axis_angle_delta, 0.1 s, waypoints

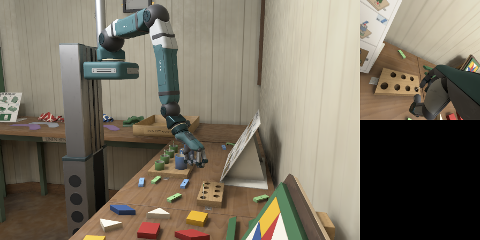R 477 -326 108, 1 0 -100, 77 -64 1, 11, tips 18 28 107, 18 66 107, 7 43 74. Base. Camera 534 -1296 456, -11 98 -17, 99 11 0

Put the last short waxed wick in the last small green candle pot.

position: 3.4 -6.6 -2.0; rotation: 0.10 0.14 -0.98 2.9; gripper: 1.1; thumb: 0.0 0.0 0.0; index: 0.0 0.0 0.0; middle: 0.0 0.0 0.0
base: -0.1 0.0 0.0
